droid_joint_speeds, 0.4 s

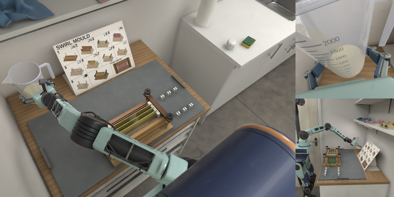R joints -36 71 -29 66 -4 -15 35, 861 276 114, 88 19 -44, 21 -98 -1, 128. Torso joints 448. Base. Camera -1 267 1052, 42 -39 -82, -60 -80 8

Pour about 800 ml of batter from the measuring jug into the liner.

[0.14, 0.43, -0.02, -0.52, 0.12, 0.08, -0.01, 0.13, 0.000, 0.000, 0.000, 0.000]
